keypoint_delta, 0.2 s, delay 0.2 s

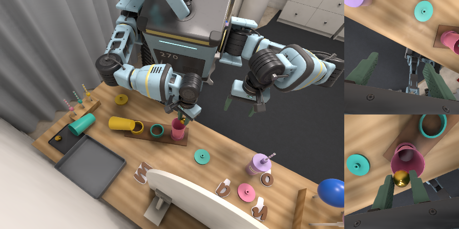R 74 650 394, -3 100 -3, -70 0 71, 28. L 267 522 365, 1 100 0, -96 1 28, 80. Base. Camera 814, 3 84 54, 100 -4 0

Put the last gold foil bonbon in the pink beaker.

R483533501501500510507499504 L500500500 B500500500
